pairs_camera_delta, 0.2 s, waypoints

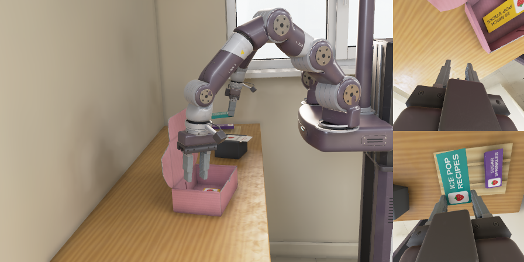R 171 -94 2006, -16 95 27, 5 -27 96, 58. L -2 119 1096, -4 96 28, 88 -9 46, 37. Base. Camera 554, -6 -97 -25

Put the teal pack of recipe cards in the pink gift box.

R: position x=-7 y=+17 z=-69 rotation rx=-0.9 ry=-6.9 rz=-1.6 grip=-2 | L: position x=+0 y=+1 z=-1 | base forward=+0 left=+0 turn_left=+0.0
